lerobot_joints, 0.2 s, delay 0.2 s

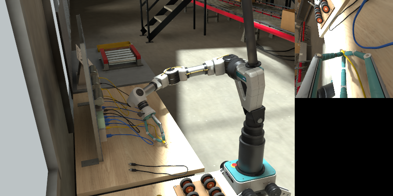R joints 92 16 -89 54 -48 75 -85, 646 145 36, -29 68 -67, 27 -61 -74, 5, tips 0 -9 199, 10 4 199, -7 3 199. Torso joints 211. Base. Camera 1006 1561 986, -18 -88 -43, -97 23 -7
{"j1.pos": 92.5, "j2.pos": 16.4, "j3.pos": -89.3, "j4.pos": 53.7, "j5.pos": -47.5, "j6.pos": 75.3, "j7.pos": -84.9, "grip.pos": 3, "thumb_x.pos": 0.0, "thumb_y.pos": -9.2, "thumb_z.pos": 198.6, "index_x.pos": 10.0, "index_y.pos": 4.4, "index_z.pos": 199.0, "middle_x.pos": -6.7, "middle_y.pos": 2.8, "middle_z.pos": 198.8, "t1.pos": 211.3, "forward.pos": 0.0, "left.pos": 0.0, "turn_left.pos": 0.0}

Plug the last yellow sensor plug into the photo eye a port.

{"j1.pos": 91.0, "j2.pos": 16.1, "j3.pos": -89.5, "j4.pos": 53.0, "j5.pos": -48.0, "j6.pos": 74.6, "j7.pos": -86.2, "grip.pos": 0, "thumb_x.pos": 0.0, "thumb_y.pos": -7.2, "thumb_z.pos": 198.0, "index_x.pos": 5.0, "index_y.pos": 2.9, "index_z.pos": 197.3, "middle_x.pos": -2.2, "middle_y.pos": 1.8, "middle_z.pos": 197.4, "t1.pos": 211.3, "forward.pos": 0.0, "left.pos": 0.0, "turn_left.pos": 0.0}
